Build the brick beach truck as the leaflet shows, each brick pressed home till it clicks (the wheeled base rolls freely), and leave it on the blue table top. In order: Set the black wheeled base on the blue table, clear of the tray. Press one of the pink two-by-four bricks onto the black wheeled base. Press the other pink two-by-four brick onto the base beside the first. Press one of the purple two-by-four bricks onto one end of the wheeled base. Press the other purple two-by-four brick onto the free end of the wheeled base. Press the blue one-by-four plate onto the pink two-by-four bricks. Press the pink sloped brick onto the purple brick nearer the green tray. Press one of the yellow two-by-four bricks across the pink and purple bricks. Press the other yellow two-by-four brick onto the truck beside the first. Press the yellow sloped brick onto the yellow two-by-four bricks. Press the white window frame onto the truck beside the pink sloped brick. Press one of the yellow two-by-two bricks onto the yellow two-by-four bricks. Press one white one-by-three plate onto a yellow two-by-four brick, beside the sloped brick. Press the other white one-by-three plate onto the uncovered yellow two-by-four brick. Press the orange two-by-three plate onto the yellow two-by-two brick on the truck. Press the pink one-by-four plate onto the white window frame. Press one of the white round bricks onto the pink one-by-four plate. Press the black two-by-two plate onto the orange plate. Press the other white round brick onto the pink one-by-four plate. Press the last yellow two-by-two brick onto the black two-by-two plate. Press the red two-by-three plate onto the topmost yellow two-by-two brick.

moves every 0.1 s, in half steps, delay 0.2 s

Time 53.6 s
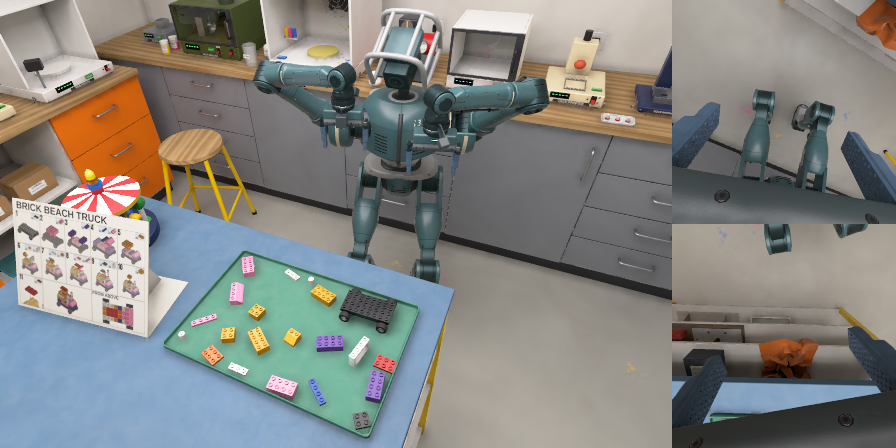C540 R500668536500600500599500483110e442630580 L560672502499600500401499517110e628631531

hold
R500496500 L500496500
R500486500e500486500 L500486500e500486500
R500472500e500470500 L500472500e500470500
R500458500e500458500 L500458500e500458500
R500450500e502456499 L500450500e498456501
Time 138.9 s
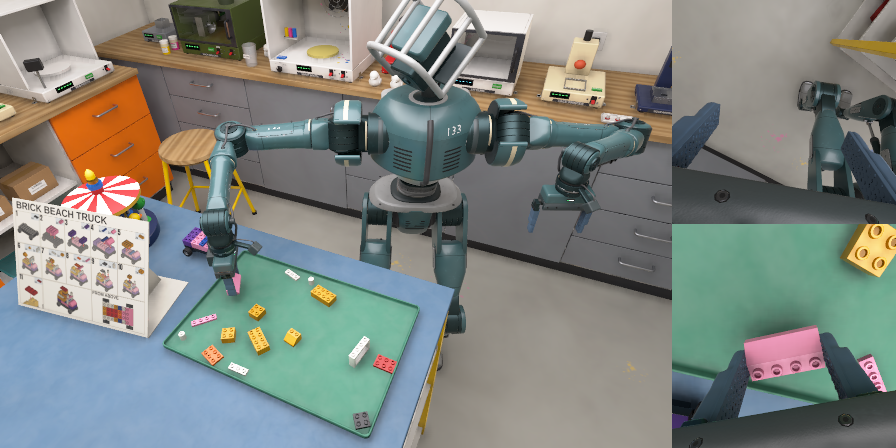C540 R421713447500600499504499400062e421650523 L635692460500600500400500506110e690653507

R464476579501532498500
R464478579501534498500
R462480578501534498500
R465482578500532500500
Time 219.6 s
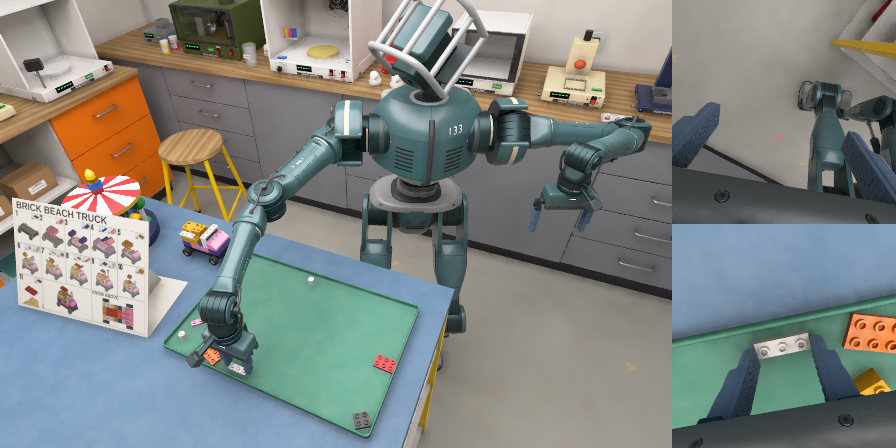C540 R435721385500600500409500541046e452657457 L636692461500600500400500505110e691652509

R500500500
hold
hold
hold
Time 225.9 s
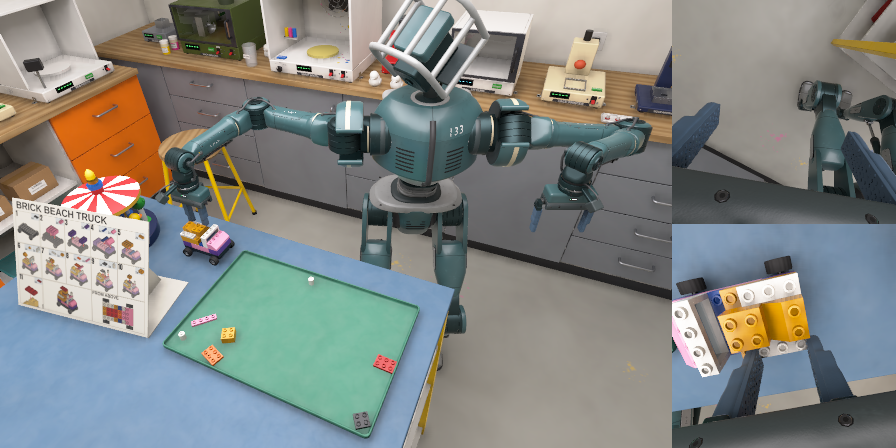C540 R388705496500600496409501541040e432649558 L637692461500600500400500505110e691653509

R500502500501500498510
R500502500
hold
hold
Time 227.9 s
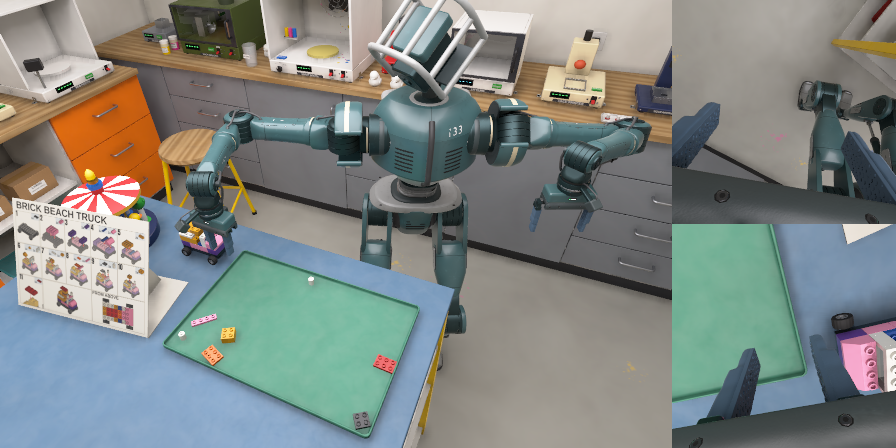C540 R417700455500600498411501546046e422648528 L636692460500600500400500505110e691653509

R515516398500514500500e501500396
R506516397500514500500e508496396
R497516398502514501500e517498395
R490516398501514503500e526504396
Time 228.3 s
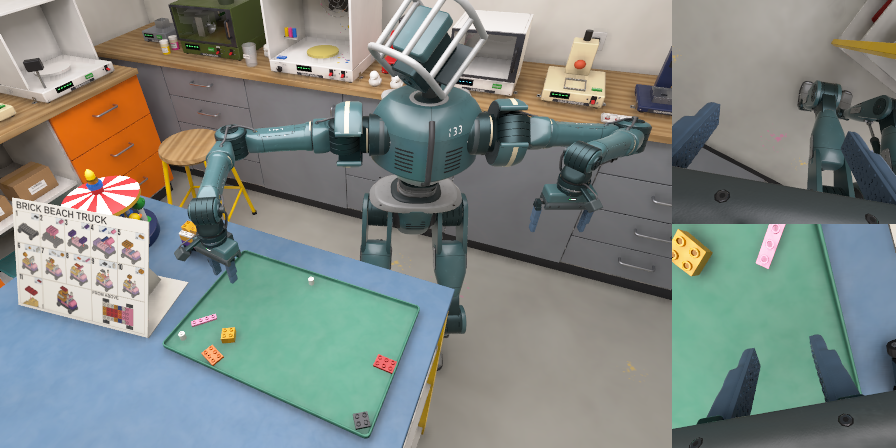C540 R421703436500600499416501554046e422648511 L636692460500600500400500505110e691652509

R487514396501514503500e536504391
R486514398499514502500
R486516400500514500500
R487526413500510500500
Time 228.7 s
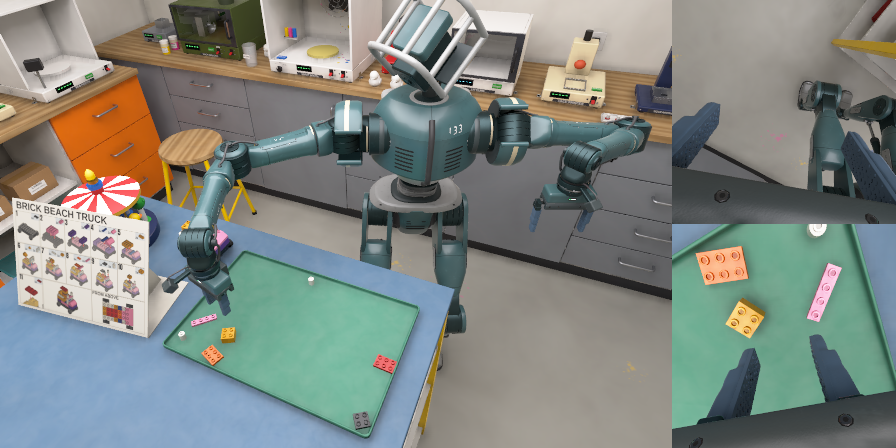C540 R420706414500600500422500563046e428649488 L636692461500600500400500505110e691652509

R489532432499504502500
R491524460
R496510485499500502500
R496500499
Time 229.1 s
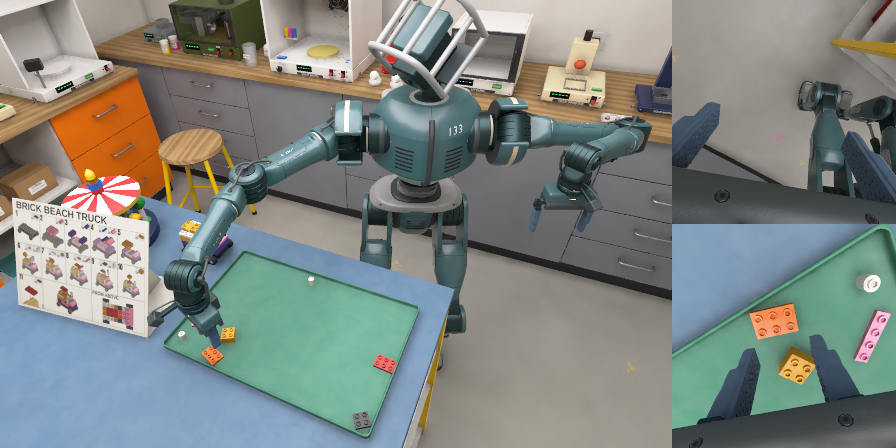C540 R417712394501600501427500569046e444652463 L636692460500600500400500505110e691652509

hold
hold
hold
R500516500
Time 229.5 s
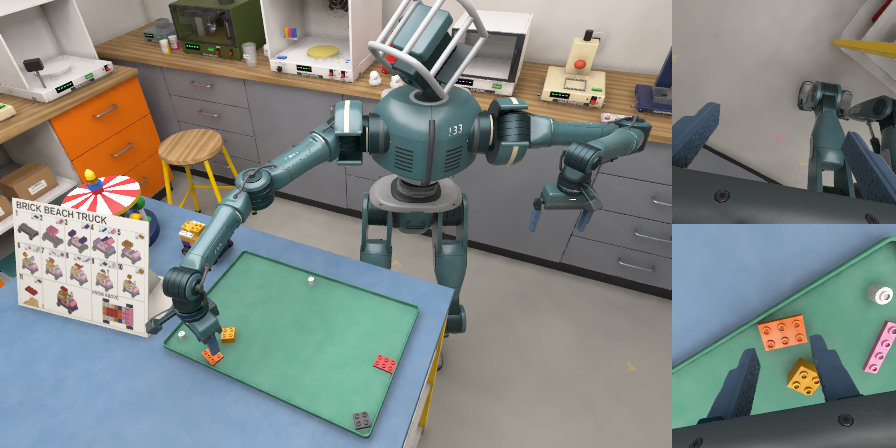C540 R417712394500600500427500569046e445652463 L636692461500600500400500505110e691652509

R500532500
R500542500
R500538500
R500526500
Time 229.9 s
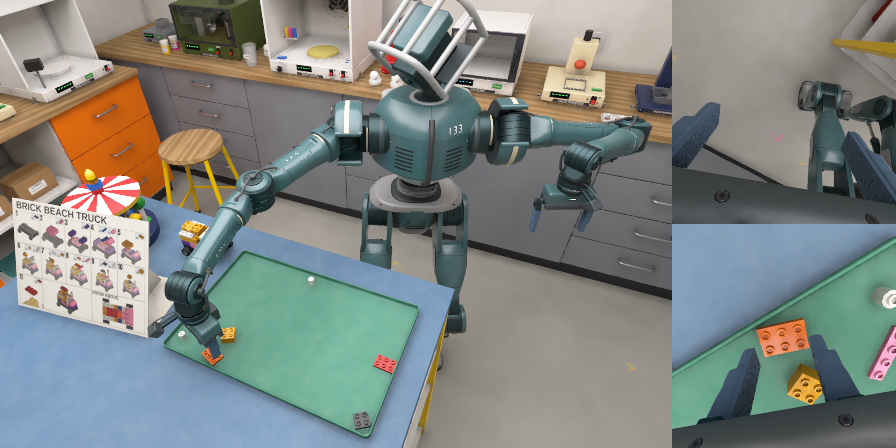C540 R417716394500600500427500569046e445654463 L636692461500600500400500505110e691652509

R502514501
R500506500
hold
hold
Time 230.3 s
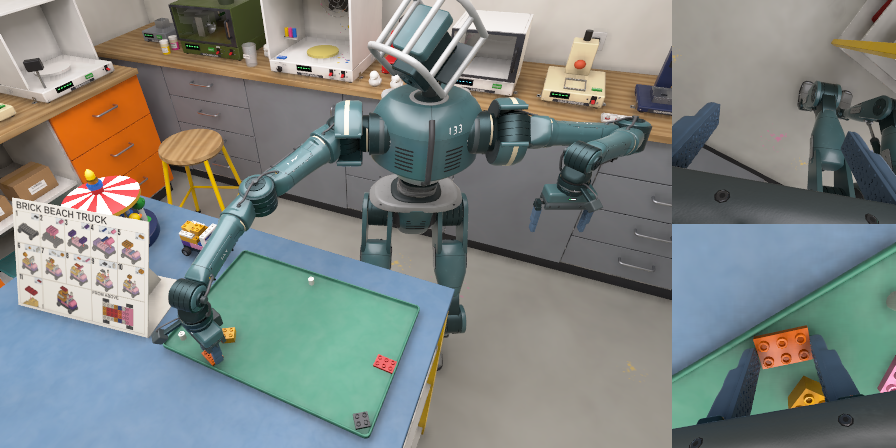C540 R417721394500600500427500569046e446656462 L636692461500600500400500505110e691652509

R500500500500500500483
hold
hold
hold
hold
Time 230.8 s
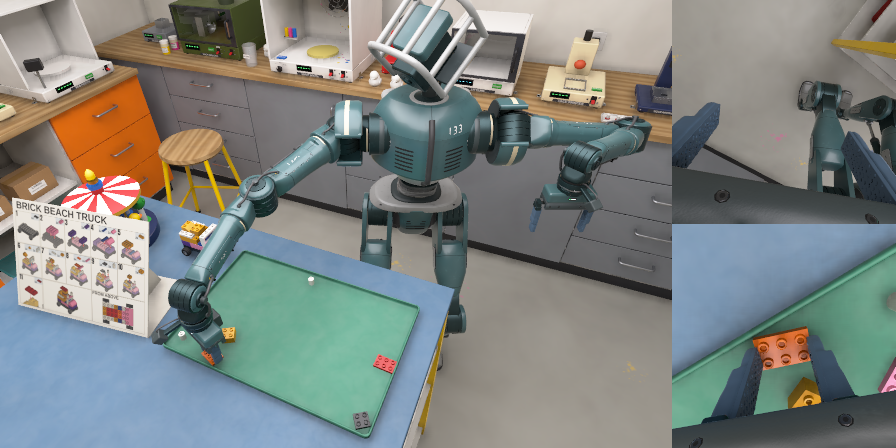C540 R417721394500600500427500569041e446657462 L636692461500600500400500505110e691652509

hold
R500482500
R502464501
R507446517
R514442539500498500500
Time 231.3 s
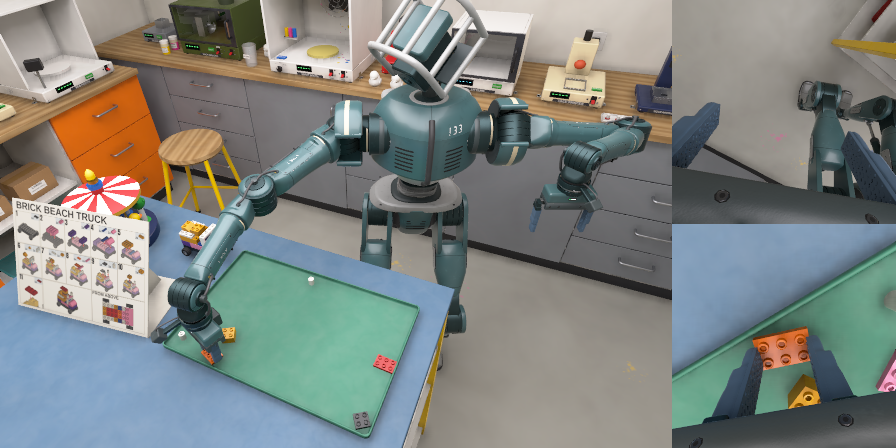C540 R417719393500600500427500569040e446656462 L636692460500600500400500505110e691652509

R523452562498494499500
R530470577499492497500
R535480587501492498500
R537484594501492498500
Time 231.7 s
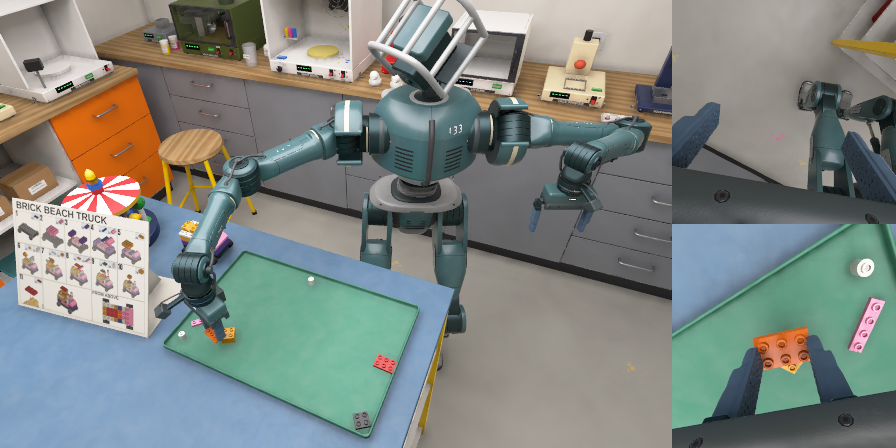C540 R421709403500600499425500567040e435650474 L636692461500600500400500505110e691652509

R538484599501490498500
R534486602501490498500
R525486600501490498500
R515484605501490498500
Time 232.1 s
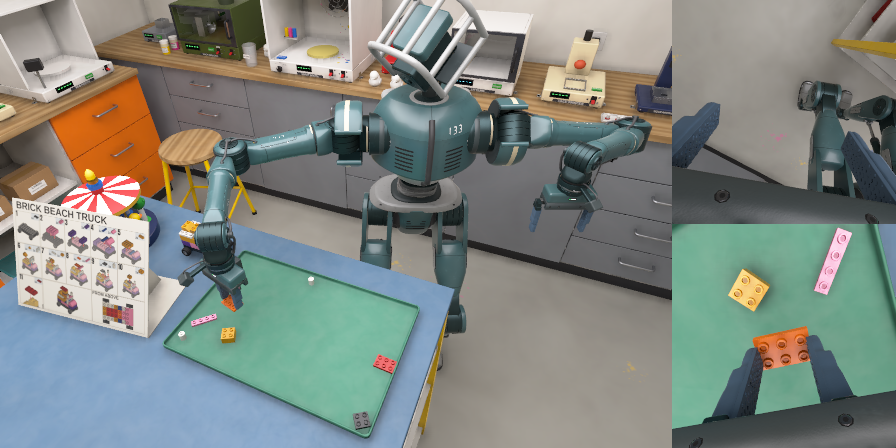C540 R428705423499600499421500562040e425649495 L636692461500600500400500505110e691652509

R499482607501490498500
R484482603501490498500
R466484598501490498500e504500600
R452484593501490498500e511504593
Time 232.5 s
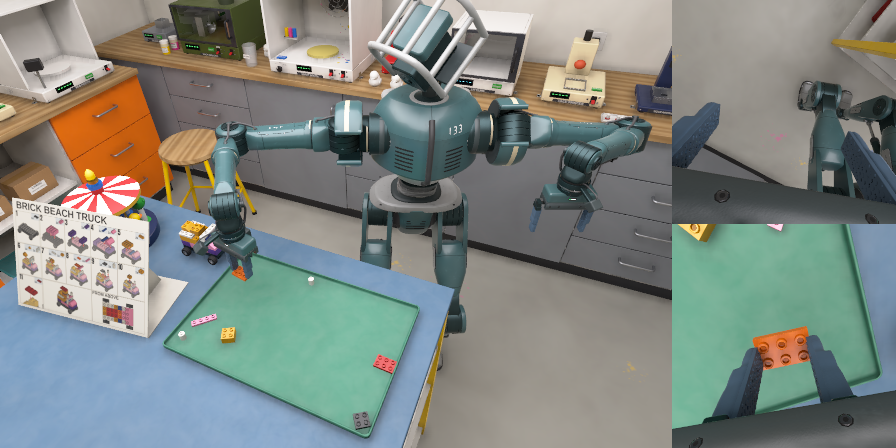C540 R429701447499600499417500555040e422647522 L636692461500600500400500505110e691652509

R439484584501490498500e515504581
R428484579500490500500e518502573
R421486572502492501500e518502559
R419486568502492501500e518504544
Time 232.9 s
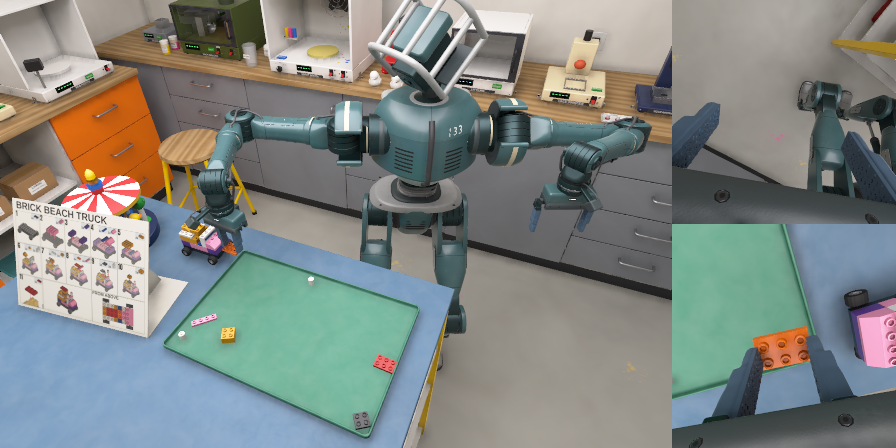C540 R419698464501600499413501549040e424648537 L636692460500600500400500505110e691653509

R418486565502492501500e514502539
R417488567499492502500e515502535
R427498559500494500500e510500524
R441512547502496501500e507500515
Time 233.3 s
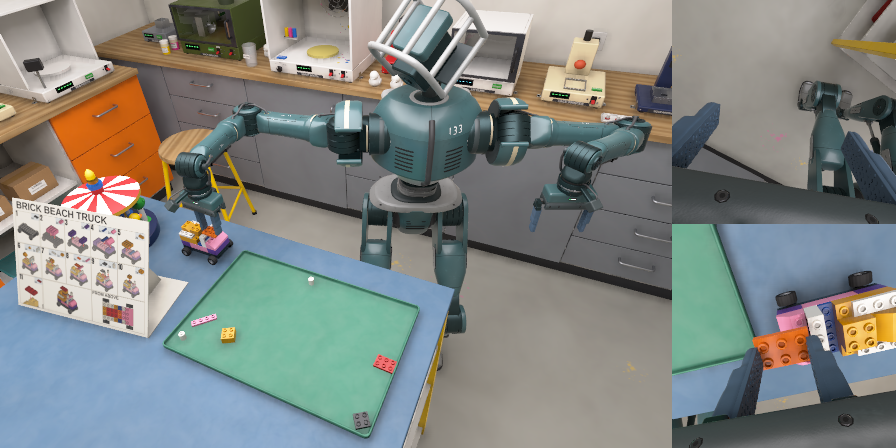C540 R402696478500600499410501544040e427648547 L636692461500600500400500505110e691652509

R465514527
hold
R498502503
R500500500
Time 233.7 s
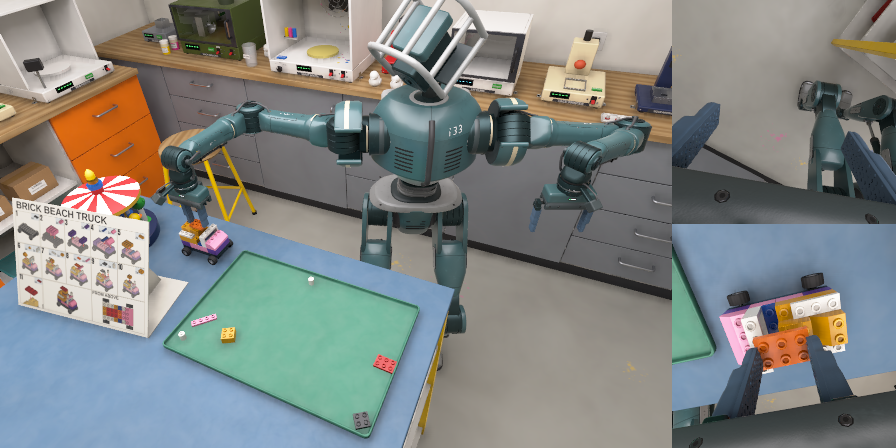C540 R392697486500600499409500542040e429649551 L636692461500600500400500505110e691652509

R500500500
R497504501
R495512504
R495516504497500501500
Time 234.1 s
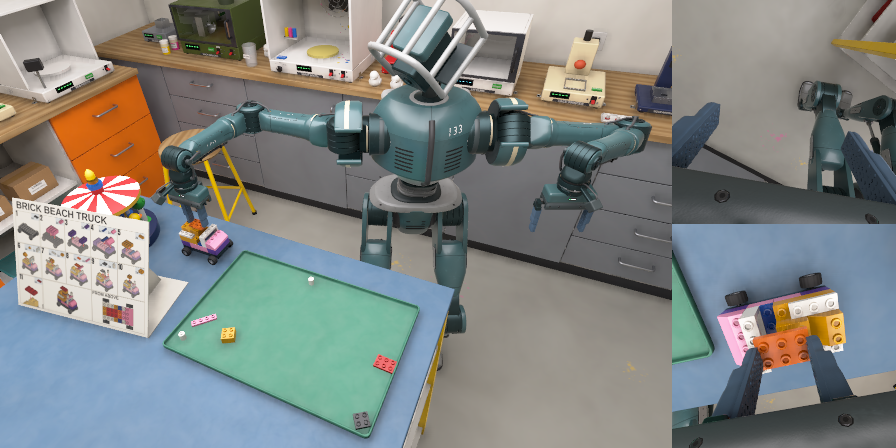C540 R392697487500600499409500542040e429649551 L636692461500600500400500505110e691652509

R499514502
R500510500
R500510500
R500514500
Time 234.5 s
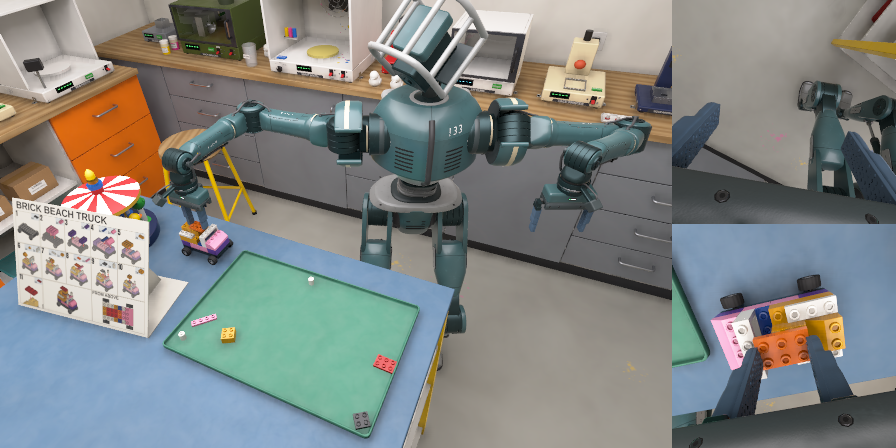C540 R391700487499600498409500542040e429649552 L636692461500600500400500505110e691652509

R500516500
R500516500
R499518502501500498500
R499520502
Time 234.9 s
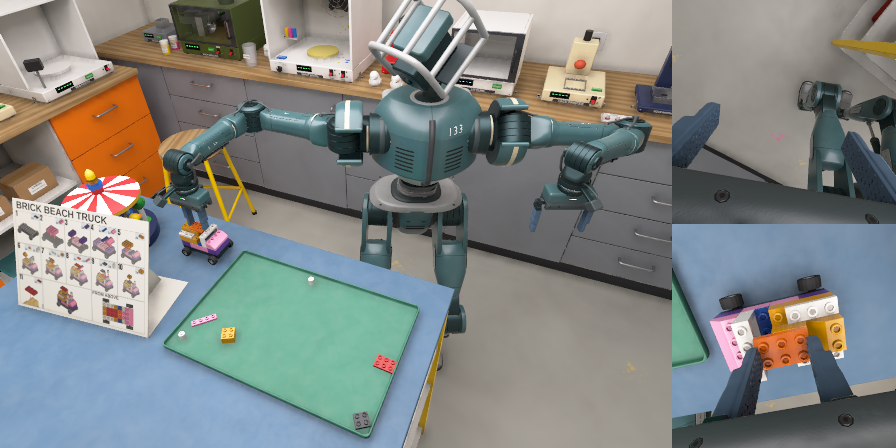C540 R391700487499600498409500542040e429649552 L636692461500600500400500505110e691652509

R499524502
hold
hold
R499516502
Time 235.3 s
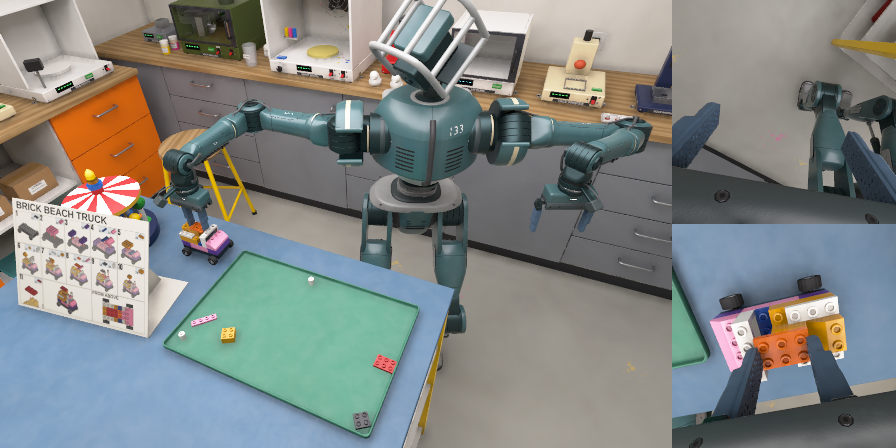C540 R391701487499600498409500542040e429648552 L637692461500600500400500505110e691652509

R499508502
R499504502
R499502502501500498510
hold
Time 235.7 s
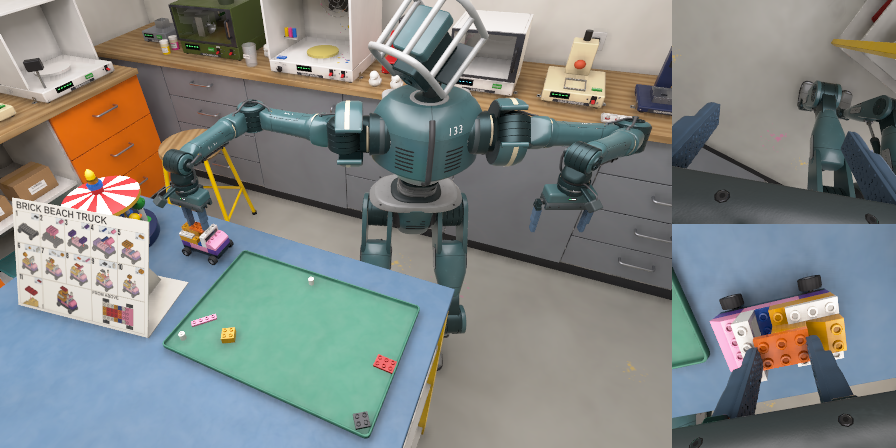C540 R391701487499600498409500542040e429648552 L636692461500600500400500505110e691652509

hold
hold
R500500500
R500492500
R502482497502500501527
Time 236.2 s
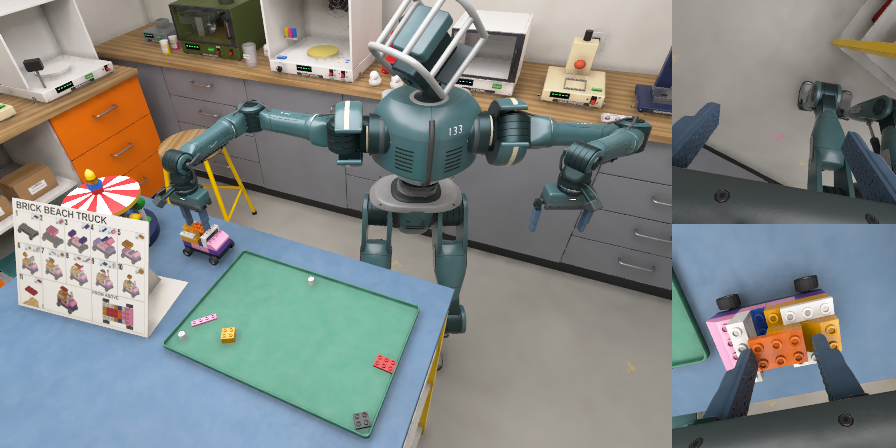C540 R391701487500600498409501542050e429648552 L636692460500600500400500505110e691652509

R521476480502496501500e497504491
R541476458500490500500e493506485
R559488439500478500500e488502475
R569504429500470500500e485496463
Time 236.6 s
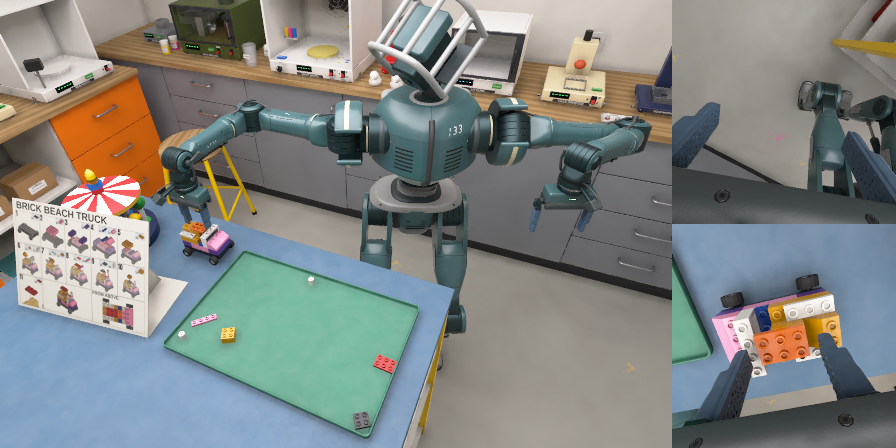C540 R393698486500600499409500541065e429648551 L636692461500600500400500505110e691652509

R571512425500466500500e483498454
R567514420500466500500e481498443
R555516414500466500500e478498429
R540516406501466498500
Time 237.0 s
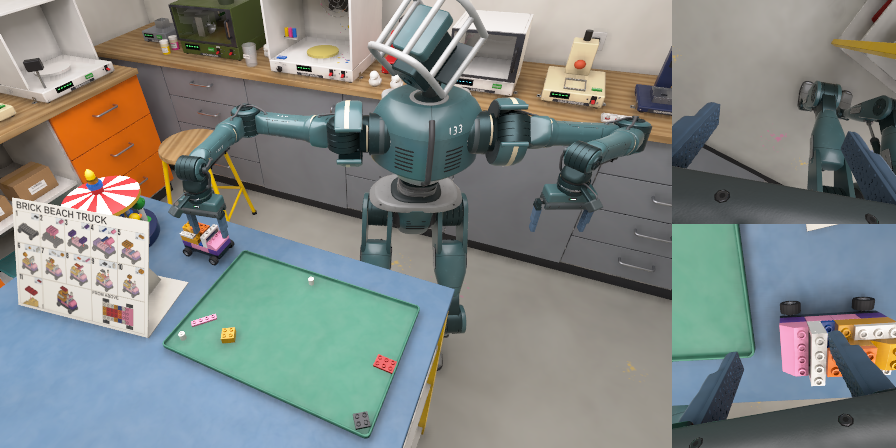C540 R408697470499600499402500519077e425648541 L636692461500600500400500505110e691652509

R521516400501466498500
R502516399500466500500
R486516398500466500500
R473516399500466500500
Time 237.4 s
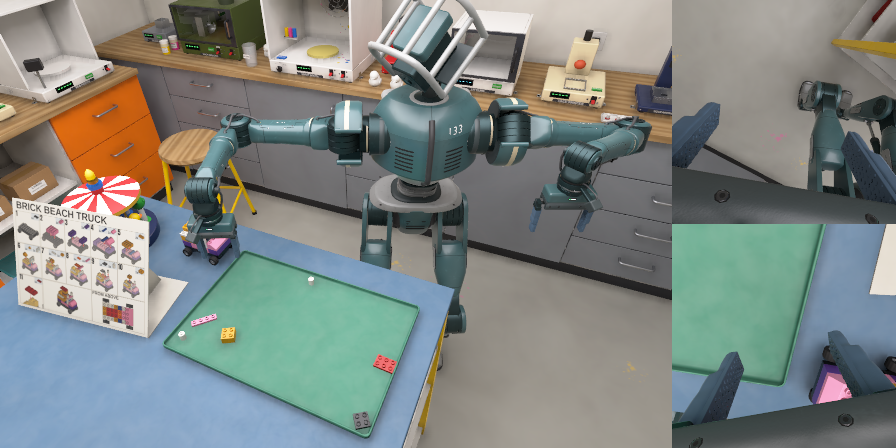C540 R415700452500600500400500498077e422648527 L636692460500600500400500505110e691652509

R465518403499466502500
R463524409501470503500
R470540428501480503500e519504413
R478552448499488502500
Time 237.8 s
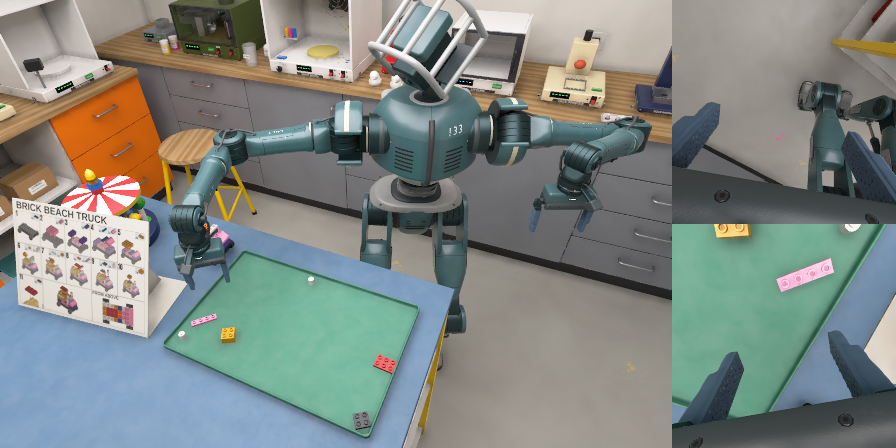C540 R410703431500600500404500473077e423648505 L636692460500600500400500505110e691652509

R485538475
hold
hold
R500498500
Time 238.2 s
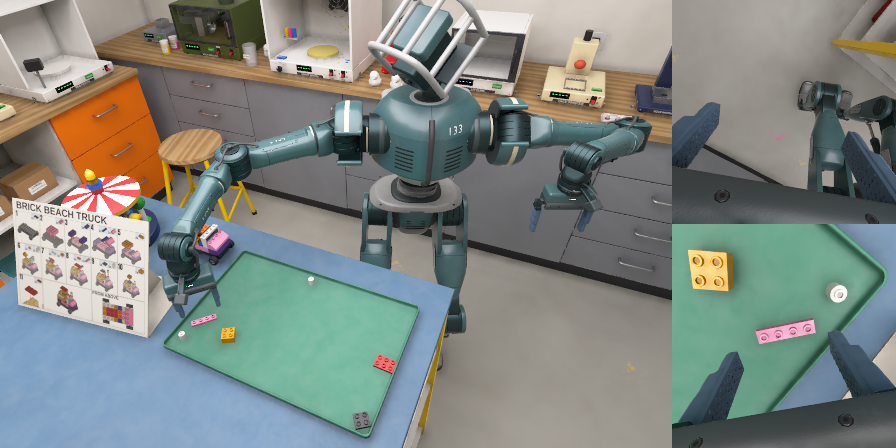C540 R406712419500600500407500463077e426650491 L636692460500600500400500505110e691652509

R500502500
R500518500501502498500
R500536500501504498500
R500546500
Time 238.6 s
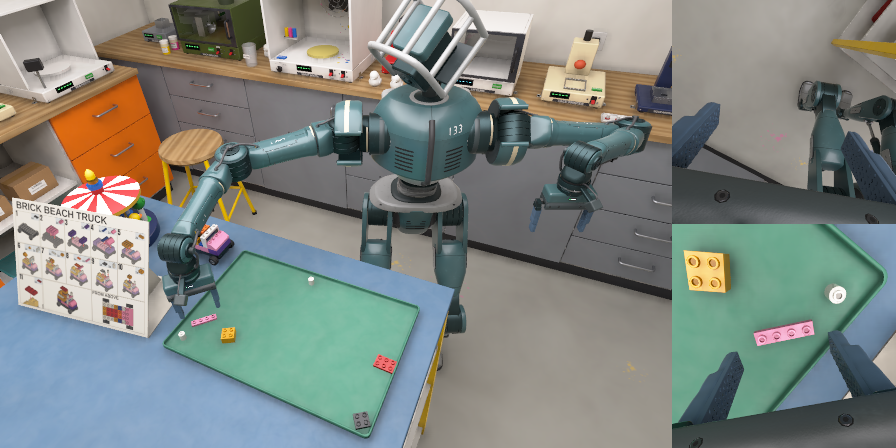C540 R406712419500600500407499463077e426650491 L636692461500600500400500505110e691652509

R499544502
R499530502
R500516500
R500506500
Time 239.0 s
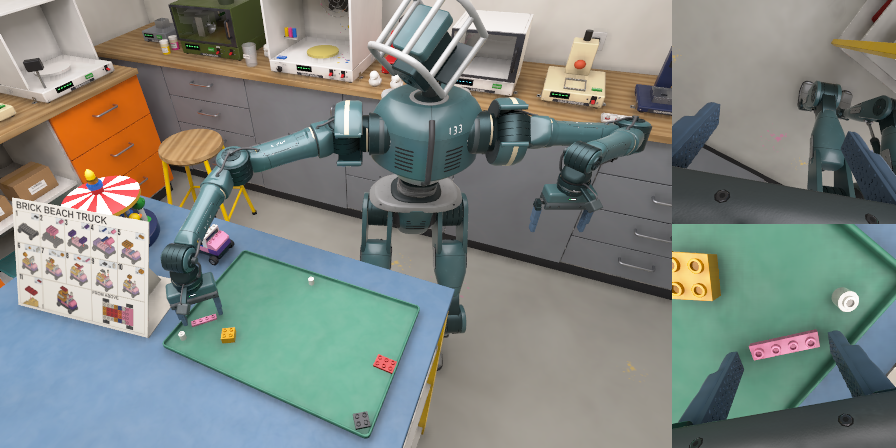C540 R406721419500600500406500465077e427653490 L636692460500600500400500505110e691652509

R500502500
hold
R500500500500500500474
hold
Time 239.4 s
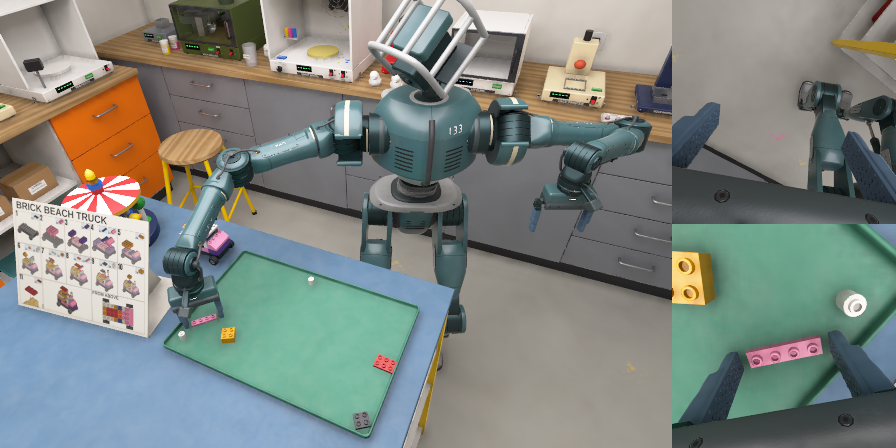C540 R406723419500600500406500465077e427653489 L636692461500600500400500505110e691652509

hold
hold
hold
hold
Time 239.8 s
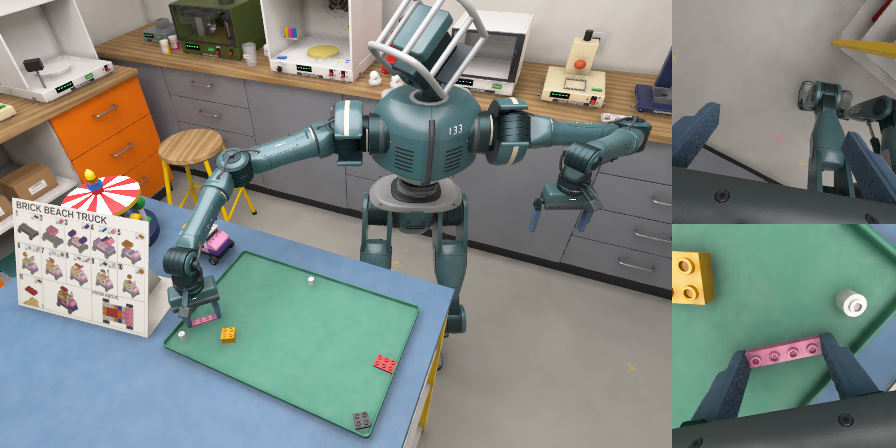C540 R406723419500600500406500465063e427653489 L636692461500600500400500505110e691652509

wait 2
R500488500
R501474503500498500500
R505460525500492500500
R511452551500486500500
R518452576499476497500
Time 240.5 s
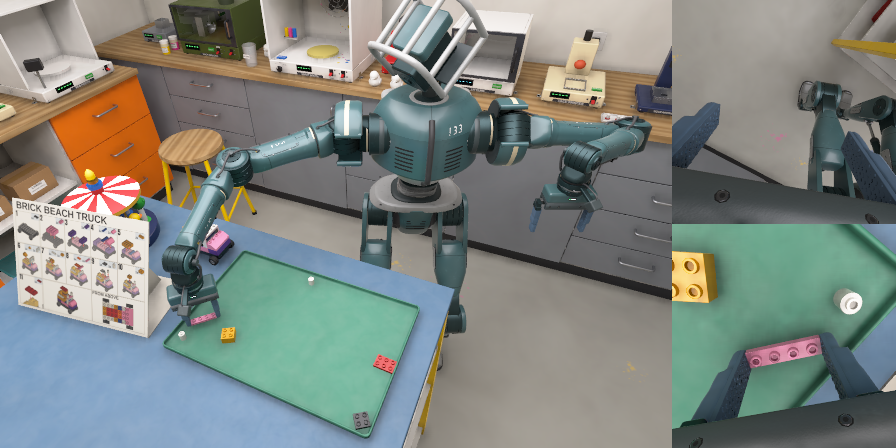C540 R406720420500600500407500464063e427653490 L636692460500600500400500505110e691652509

R521460590501468498500
R518464600501464498500
R513466601501462498500
R503466602501462498500
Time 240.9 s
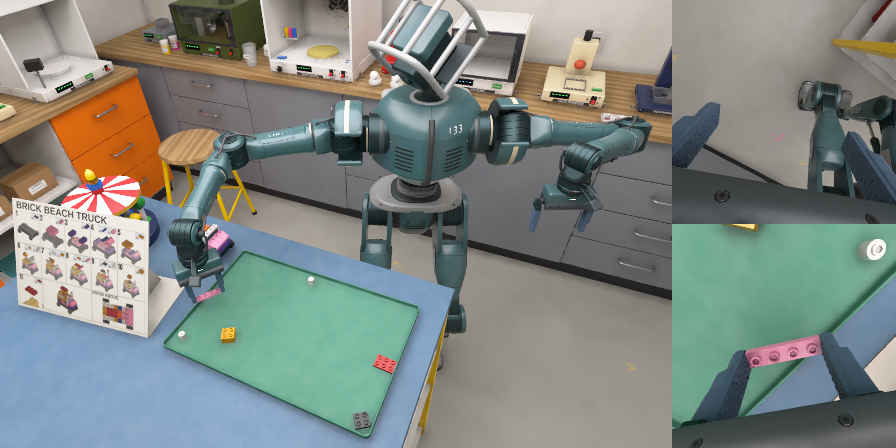C540 R409711434500600500414500450063e422649507 L636692461500600500400500505110e691652509

R493466602501462498500
R481466601499462497500e513500597
R472466597499462497500e517504587
R462468593501464498500e523506576
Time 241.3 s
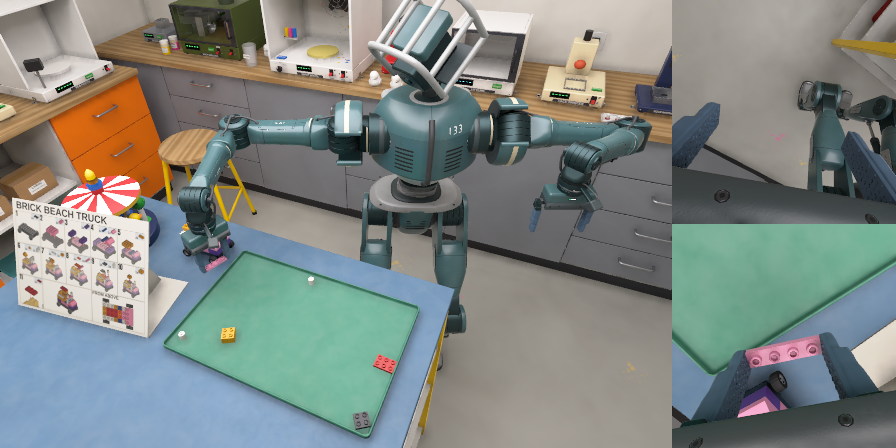C540 R410704455500600499430499428063e422647529 L636692460500600500400500505110e691652509

R457472590502466501500
R461486580500476500500
R469500566500486500500
R482504536
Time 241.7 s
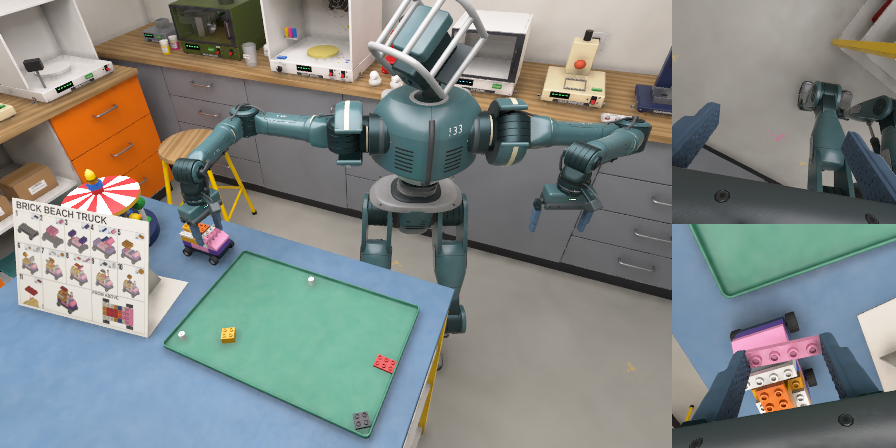C540 R402697475501600499452499412063e427648546 L636692461500600500400500505110e691652509

R493502510502498501500
R498500499
hold
R500502500
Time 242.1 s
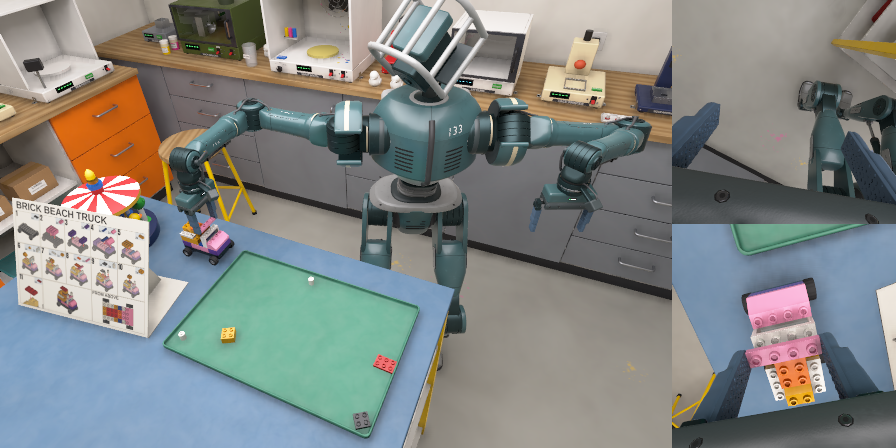C540 R398697484501600499457499409063e429647552 L636692461500600500400500505110e691652509

R504510498
R507520497
R505518496
R501512498
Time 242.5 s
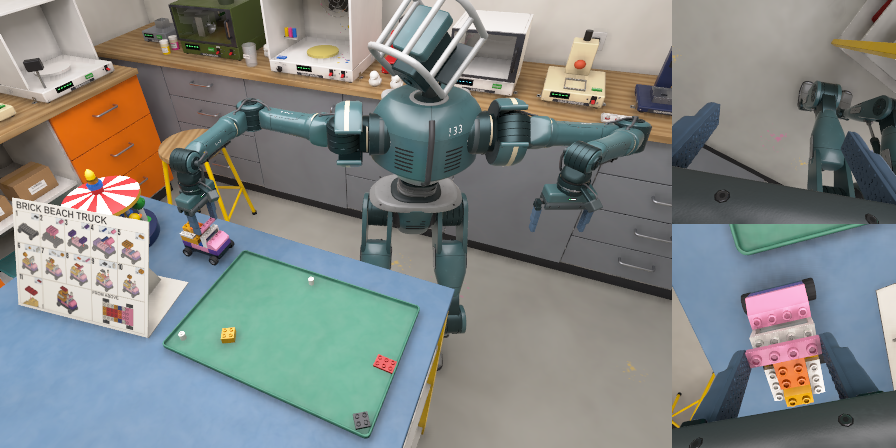C540 R398698484500600499458499409063e429647552 L636692461500600500400500505110e691652509

R501508498
R500508500
R500508500
R499512502e499506502
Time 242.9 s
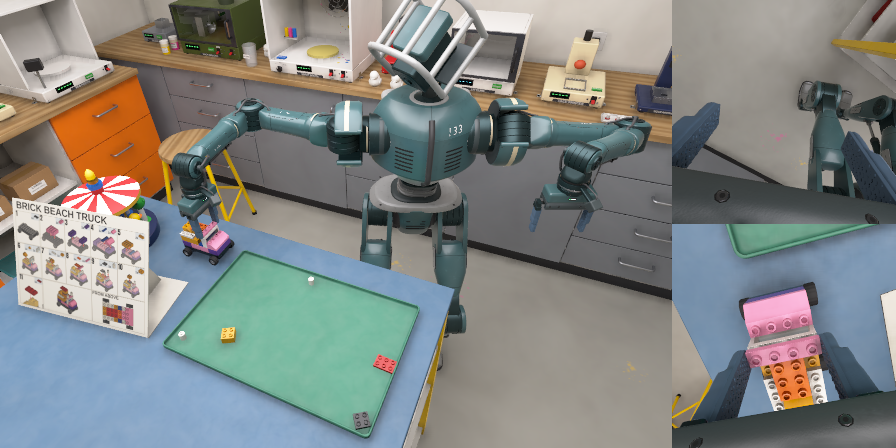C540 R399701483500600499458499409063e429647552 L636692461500600500400500505110e691652509

R499514502e501508503
R499518502
R499522502
R499524502
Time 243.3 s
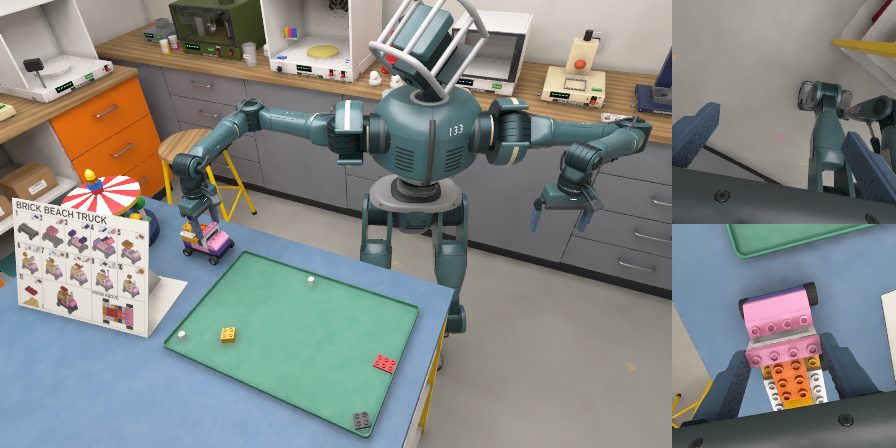C540 R399701483500600499457499410063e429648551 L636692461500600500400500505110e691652509

R499528502
R499530502
hold
hold
